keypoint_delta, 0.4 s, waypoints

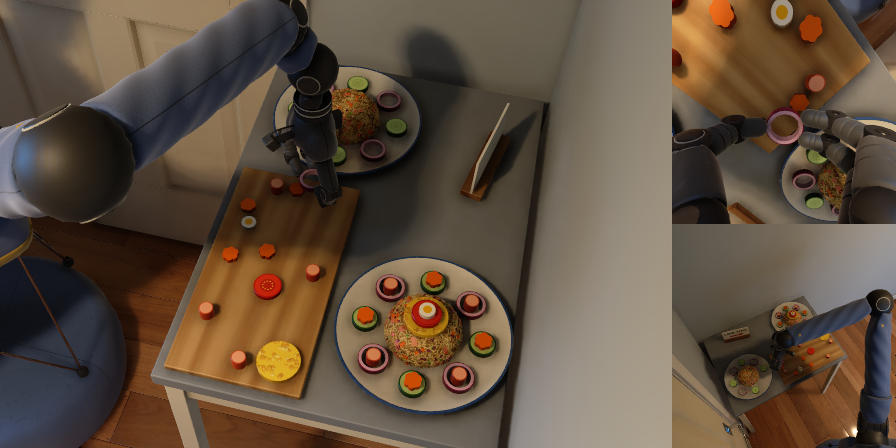R -21 1130 929, 0 100 1, -44 -1 90, 37, tips 0 -31 158, 15 28 159, -15 29 160. Base. Camera 1181, 1 80 60, 100 -2 0

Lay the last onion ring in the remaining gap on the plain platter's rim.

R487497588490501515512500493t500503499i500498499m500497499 B500500500
